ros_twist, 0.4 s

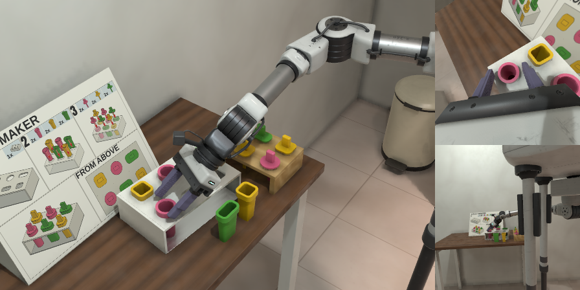R 315 756 105, -5 74 -68, 100 8 1, 60. Base. Camera -527 980 998, 71 -29 -65, -38 -92 -1

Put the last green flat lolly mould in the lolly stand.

twist: {linear: {x: -0.032, y: -0.101, z: 0.064}, angular: {x: -0.02, y: 0.01, z: 0.30}}
gripper: {position: 0.050}
cmd_vel: {linear: {x: 0.000, y: 0.000}, angular: {z: 0.000}}
